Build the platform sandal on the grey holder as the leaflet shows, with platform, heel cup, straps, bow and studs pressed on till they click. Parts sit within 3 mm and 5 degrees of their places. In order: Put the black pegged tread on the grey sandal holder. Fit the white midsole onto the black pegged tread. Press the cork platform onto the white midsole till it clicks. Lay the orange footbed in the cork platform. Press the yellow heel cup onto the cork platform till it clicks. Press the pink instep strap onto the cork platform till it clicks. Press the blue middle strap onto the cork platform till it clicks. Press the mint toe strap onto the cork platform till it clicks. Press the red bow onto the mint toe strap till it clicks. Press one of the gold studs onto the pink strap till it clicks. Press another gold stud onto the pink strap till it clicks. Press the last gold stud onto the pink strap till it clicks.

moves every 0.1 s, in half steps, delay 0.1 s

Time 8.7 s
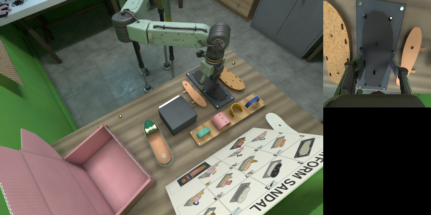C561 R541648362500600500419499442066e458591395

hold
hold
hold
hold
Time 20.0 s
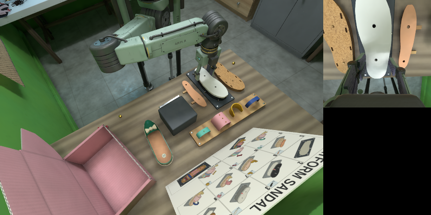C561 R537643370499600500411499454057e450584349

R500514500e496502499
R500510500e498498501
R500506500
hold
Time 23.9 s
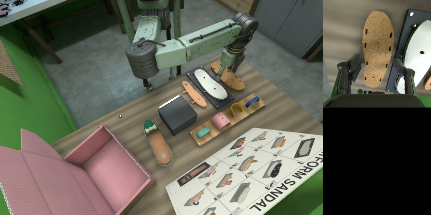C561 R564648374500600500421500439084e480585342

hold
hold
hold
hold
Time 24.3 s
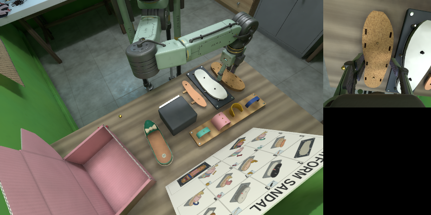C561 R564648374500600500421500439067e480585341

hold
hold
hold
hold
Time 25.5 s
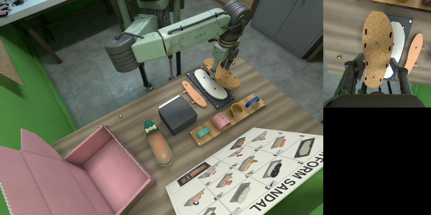C561 R550634366501600500421501439066e465580345

R451526474e445524512
R478526490501498502500e478514504
R495518497
hold
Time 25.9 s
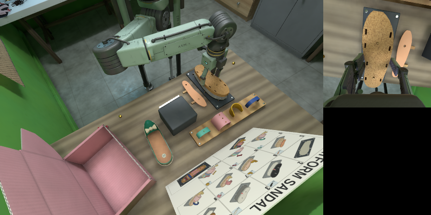C561 R542639362500600500421500438066e453584347

R500500500
hold
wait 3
R500502500500504500500
R502502499500506500500
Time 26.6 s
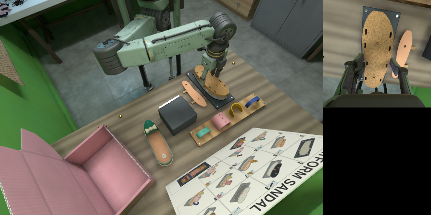C561 R542639362500600500421500438066e453585347

R502504499
R500504500
R500508500
R500512500
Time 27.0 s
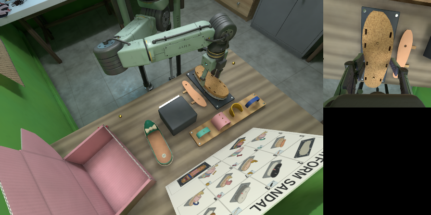C561 R542640362500600500420500441066e453585347

R500516500
R500520500
R500524500
R499530498
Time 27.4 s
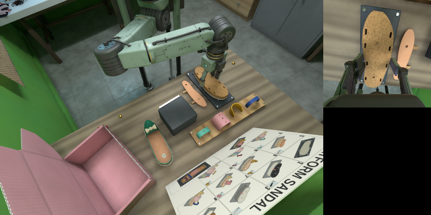C561 R542642362500600500420500441066e453586347

R499532498
R499528498
R499512498
R501498498
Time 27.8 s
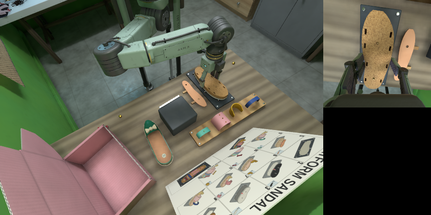C561 R542643362501600499419500441066e452586347

R501496498
hold
R500498500
hold
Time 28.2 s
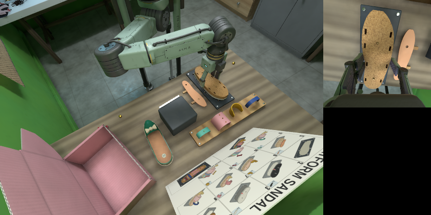C561 R542642362500600500420500440066e453587347

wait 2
R500498500498500501510
hold
R500498500500500500500
hold
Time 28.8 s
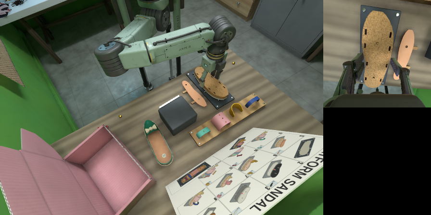C561 R542642362500600499420499440074e453586347

hold
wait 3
R500488500
R500476500
R507474496
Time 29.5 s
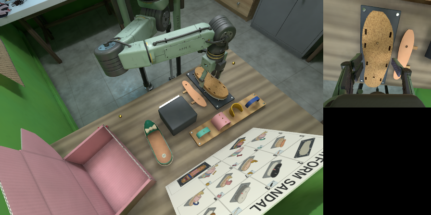C561 R542641362500600500420500440076e453586347

R512482490e508486500
R510492493
R504498499
hold
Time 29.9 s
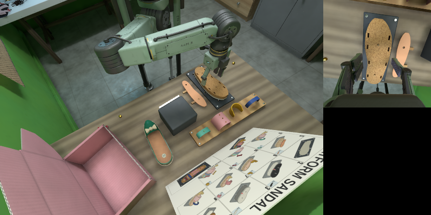C561 R544637361500600500420500440076e455583347

R500500500500500500460
R499500498500500500460
R500500500500500500460
R500500500500500500460
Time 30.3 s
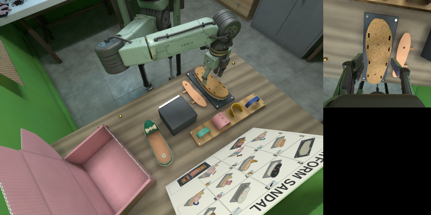C561 R544637360500600500420500440068e455583347

R500500500500500500460
R500500500500500500460
R500500500500500500460
R500500500500500500462
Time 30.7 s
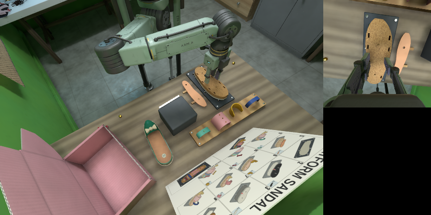C561 R544637361500600500420500440033e455583347

hold
hold
hold
hold
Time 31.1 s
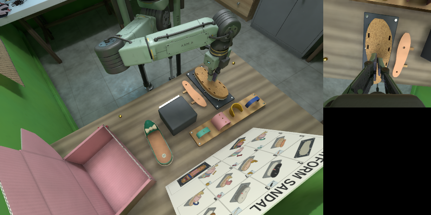C561 R544637361500600500420500440000e455583347

R500502500
R500510500
R500518500
R500518500
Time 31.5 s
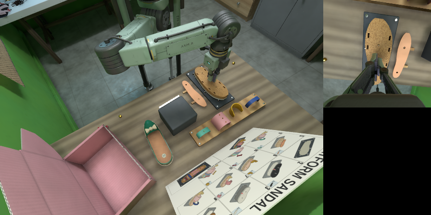C561 R544638360500600500420500440000e455584347

R500512500
R500506500
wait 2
R500510500
R500516500
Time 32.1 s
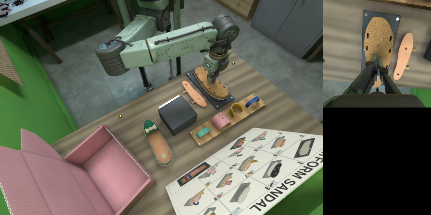C561 R544640360500600500420500440000e455585347

R500524500
R500532500
hold
hold
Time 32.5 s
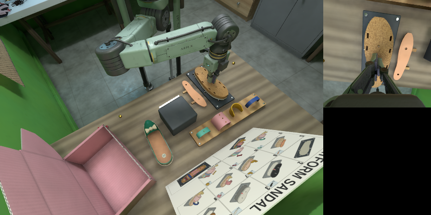C561 R544640360500600500420500440000e455586346

hold
R500530500500500500500
R500518500
R500506500
R500502500
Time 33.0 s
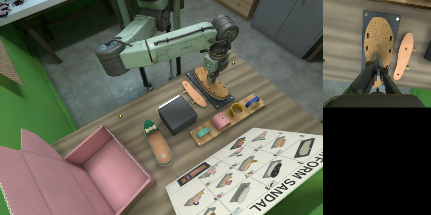C561 R544640360500600500420500440000e454586346

hold
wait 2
R500492500
R496480499e495484505
R479466491
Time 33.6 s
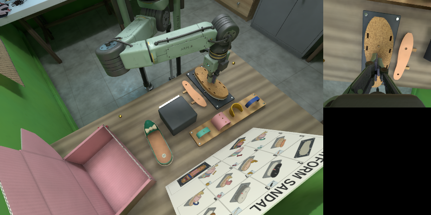C561 R544640360500600500420500440000e454585346

R458462483500502500540
R434478473500504500540
R420500469500504500540
R427524471500502500539e429528535
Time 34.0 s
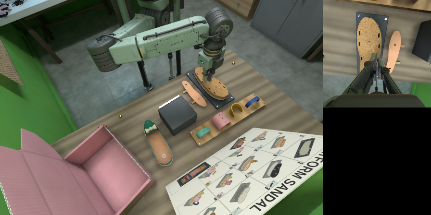C561 R535633357500600500419500442006e445584351

R446538478501502502500e449524527
R470538488
R488530495
R498516499500500500500
